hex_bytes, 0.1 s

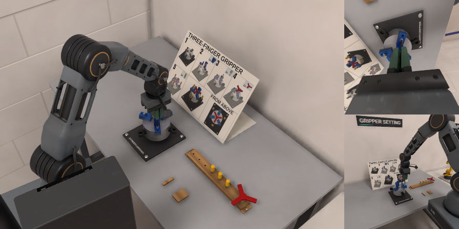R -66 979 958, -1 100 0, -83 0 -56, 4. Base. Camera 1162, -1 72 70, 100 1 0

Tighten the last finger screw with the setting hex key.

8008008007FA7FAAA0FFF800800800
